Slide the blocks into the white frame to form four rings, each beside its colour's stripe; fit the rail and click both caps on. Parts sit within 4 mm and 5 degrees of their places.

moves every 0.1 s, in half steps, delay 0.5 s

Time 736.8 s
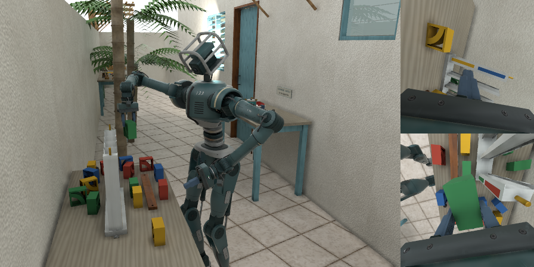C516 R401607697500600500412500452048e400553773 L484659592412534466468406488000e581584602

R510500492e501498491
Re501500498
R500498500
hold
B501501499
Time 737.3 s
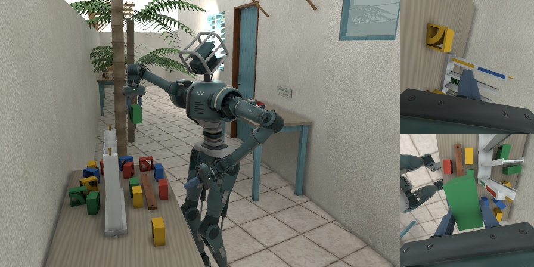C516 R412589689499600500410499456048e404543764 L484660592412534466468406488000e582584602

B505504489
B512511472
R499498497 B518517456
B521519449
B520518453
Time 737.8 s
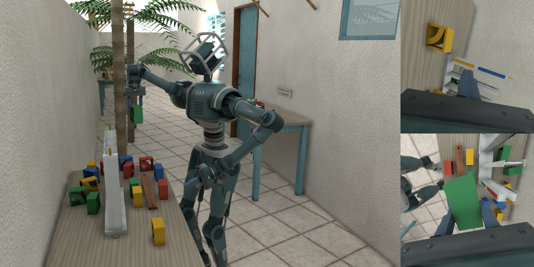C516 R412590689499600500410499456048e404543763 L484659592412534466468406488000e581585602

B514513466
R501496503498500499500 B506506485
hold
hold
hold
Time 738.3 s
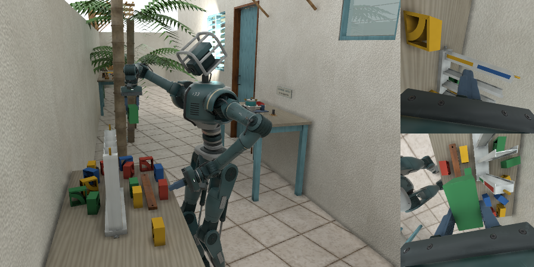C516 R405590693499600500405499470048e409543768 L461660587408534480467406493000e560585582

hold
hold
hold
R482496487
R461498468
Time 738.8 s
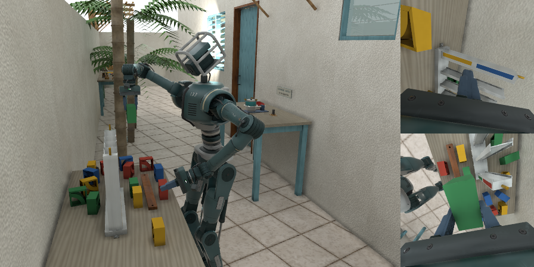C516 R404589694500600500404500472048e409543769 L458659586408534482467406494000e556585579

R440498453
R428498442
R423498439
R426498441
R443496455500502500500
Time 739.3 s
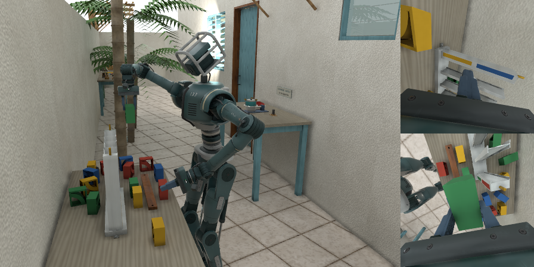C516 R400589691500600500404500472048e408543765 L458659586408534482467406494000e556585579

R462496471
R481496485499500502500
hold
hold
hold
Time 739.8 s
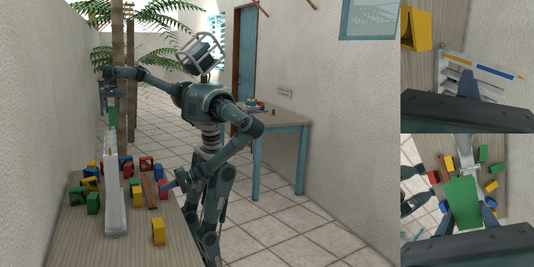C516 R381590676501600500404501473048e406546746 L458660586408534482467406493000e556585579

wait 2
R503518502e498502506 L488492523
R505540503e494510513 L472484548
R504550505500502500500e491516514 L460478567
R501548503e492518509 L452474579
R502540501e494516506 L450472582499498502500
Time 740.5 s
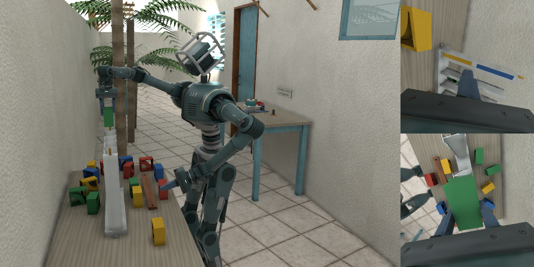C516 R379589674500600500404500473048e407547743 L458660586408534482467406494000e556585579

R503532499 L450472582
R500526500 L452472583500498500500
R500530500 L452472583499498502500
R502544501 L450472582499498502500e405548508
R502558501 L450472582500498500500e397546517
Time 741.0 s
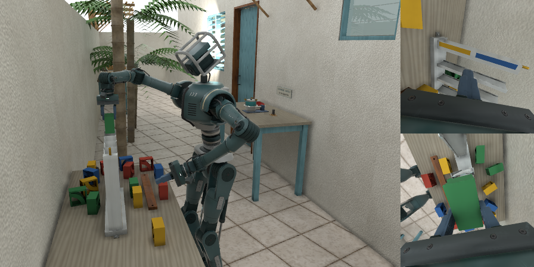C516 R379601674500600500403500474048e405551745 L448654602408534482467406493000e546592576

R502570501 L451472585499498502500e393548527
R503578499 L452472583501496503500e394548537
R504576500 L450470582
R504568500 L449472581499498502500
R504554500 L447474580499498502500
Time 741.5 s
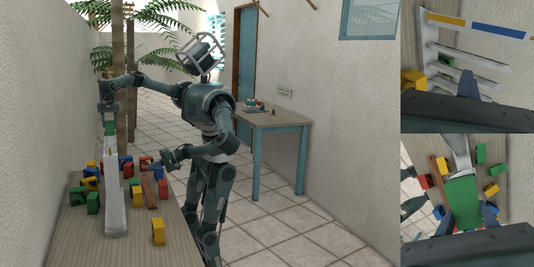C516 R379612674499600500403499474048e403556746 L434647625408533479468406493000e522605578

R504536500 L445476579e408522570
R504516500 L440476576499498502500e413512570
L435478572499498502500e421508576
L429484564e434502570
L426490553502498501500e445496560
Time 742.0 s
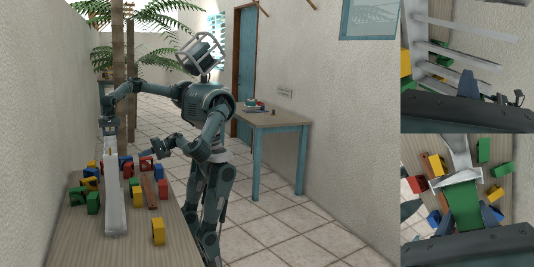C516 R379632674499600500403499474048e401565745 L420639647408532476469405492000e494617591

L436498530
L449504510
L472504499
L494502498
hold
